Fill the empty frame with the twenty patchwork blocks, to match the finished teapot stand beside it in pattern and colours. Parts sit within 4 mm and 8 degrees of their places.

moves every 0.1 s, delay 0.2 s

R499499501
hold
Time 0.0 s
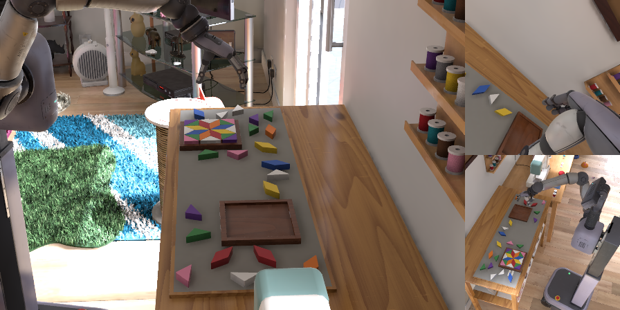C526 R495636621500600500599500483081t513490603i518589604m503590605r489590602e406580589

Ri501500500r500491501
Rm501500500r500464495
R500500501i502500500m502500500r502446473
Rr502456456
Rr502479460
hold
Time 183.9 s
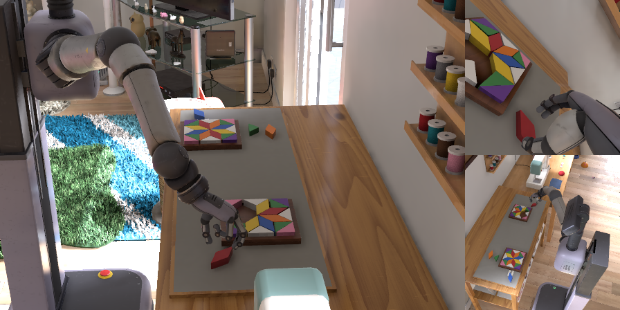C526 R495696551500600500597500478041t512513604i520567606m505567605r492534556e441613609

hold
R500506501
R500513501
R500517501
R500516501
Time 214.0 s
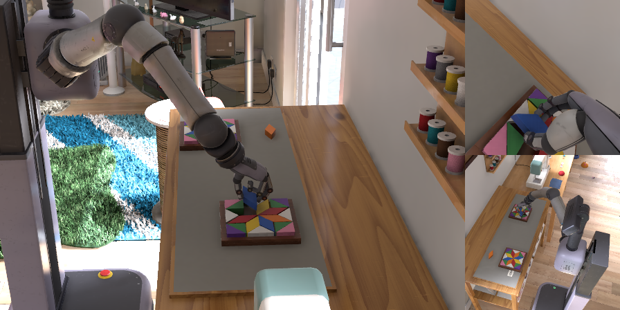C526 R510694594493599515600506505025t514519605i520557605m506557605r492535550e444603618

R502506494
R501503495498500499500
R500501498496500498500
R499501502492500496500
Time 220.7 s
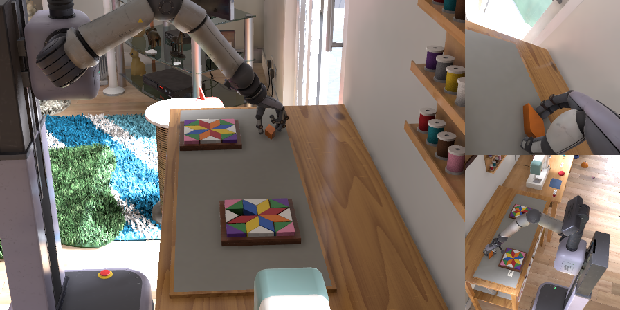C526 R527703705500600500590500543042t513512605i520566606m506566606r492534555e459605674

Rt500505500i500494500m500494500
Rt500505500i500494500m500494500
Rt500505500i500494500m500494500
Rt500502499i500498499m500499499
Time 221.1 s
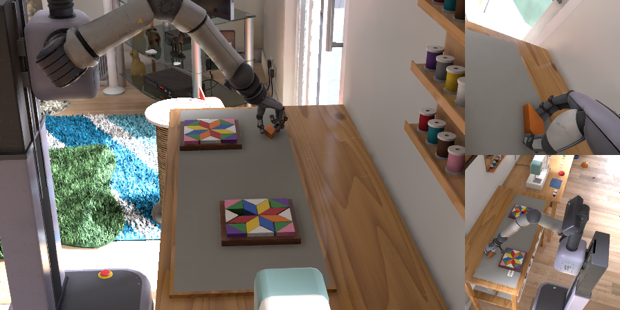C526 R527703705500600500590500543029t513518605i520560606m506560606r492534555e459605674

Rt500506499i499497499m500498499r500500499
Rt501508498m500498498r500500497
Ri499497499m500497499
Ri500496499
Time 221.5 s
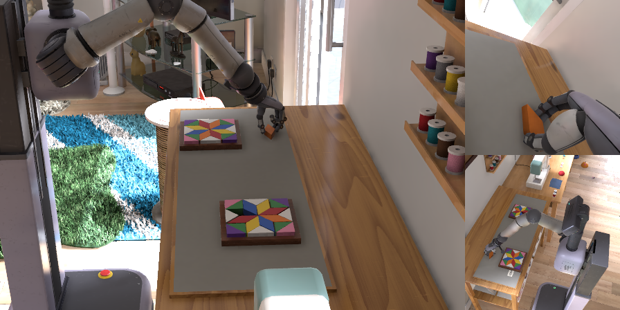C526 R527702705500600500590500543026t513518605i520557605m506557605r492534555e459605674

Rr500500498
hold
Re502501494
Rm499496499r500501498
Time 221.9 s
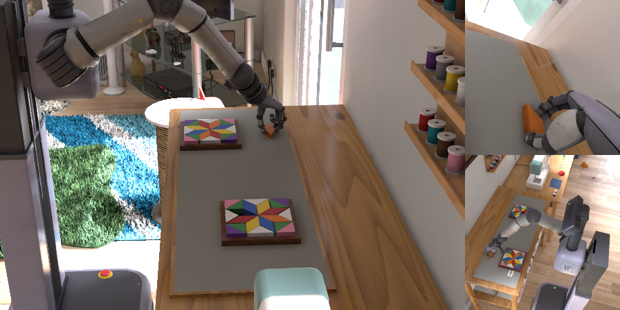C526 R527703705500600500590500543025t513519604i520557605m506557605r492534552e459605674

hold
hold
R499499501
hold
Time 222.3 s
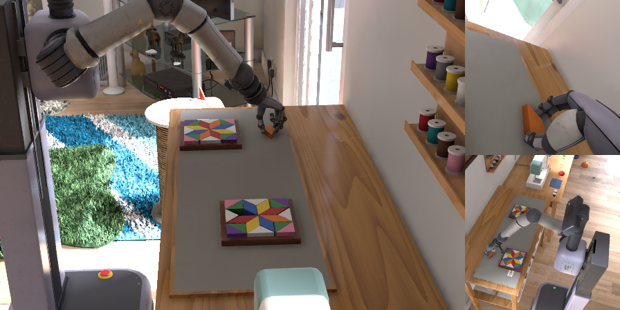C526 R527703705500600500590500543025t513519604i520557605m505557605r492535550e459605673

Re501501495
hold
Re502501494
Re502501493
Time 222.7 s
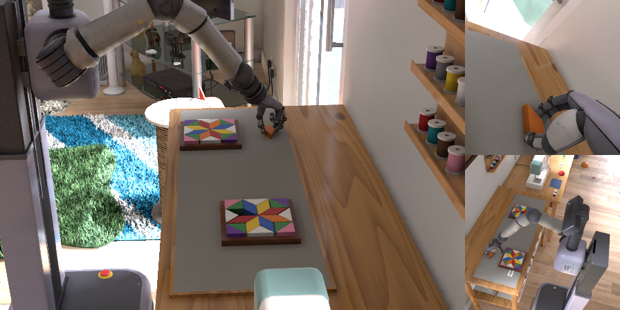C526 R526703705500600500590500543025t513519604i520557605m505557605r492535549e459605673

Re502501493
Re502501492
Re502501491
Re503502490
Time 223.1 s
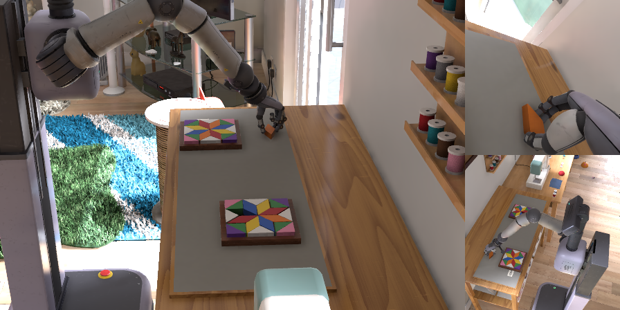C526 R526703705500600500590500543025t513519604i520557605m505557605r492535549e459605673

Re503502489
R500497501e503501487
R499494501e502499485
R499488501e501496482
R500479500e498490479
R500472493499504499500e493483482
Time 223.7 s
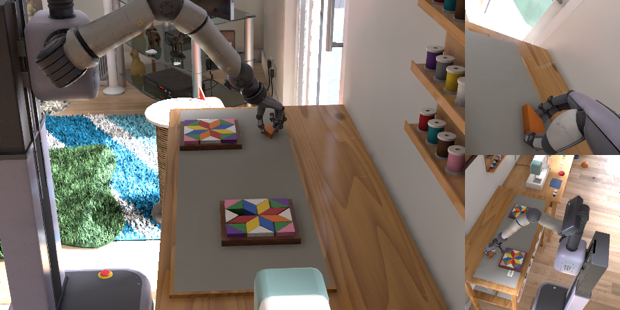C526 R526703705499600500590501544025t513519604i520557605m505557605r492535549e459605672

R499468481499509498500e487475490
R496472469498515498500e482472503
R492482459498520499500
R490489453498524500500
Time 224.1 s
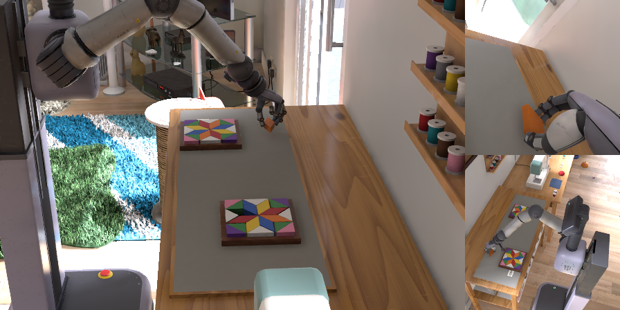C526 R526696703500600500592501539025t513519604i520557605m505557605r492535549e458601668

R490493449498525500500
R490494448497526501500t499507499i499496499m501497499
R490495447497526501500
R490495448497526501500
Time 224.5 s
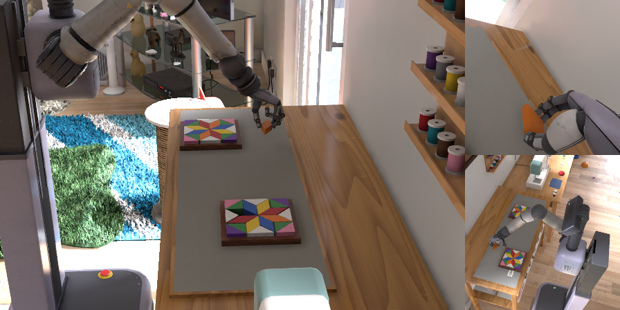C526 R523692688499600498599501516025t513519604i520557605m505557605r492535549e452594673

R490496448497526501500
R490496448498526501500
R490497448498525501500
R490497448498525501500t502507499
